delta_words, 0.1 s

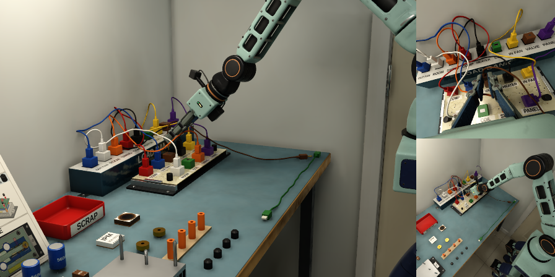R -104 382 1415, -64 70 30, 41 -1 91, 13. Base. Camera 479, 0 27 96, 100 1 0

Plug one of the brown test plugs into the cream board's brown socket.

R down 1 tipaway 0 close 13
